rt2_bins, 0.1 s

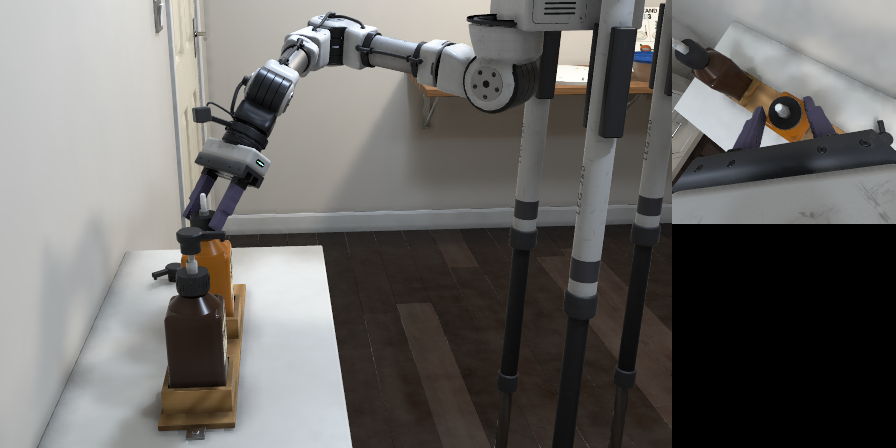R 757 210 199, 48 43 -77, 66 -75 -1, 53. Base. Camera 672 1371 619, -9 -93 -35, -99 10 0

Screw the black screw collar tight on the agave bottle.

0 127 127 127 121 134 128 131 128 128 128
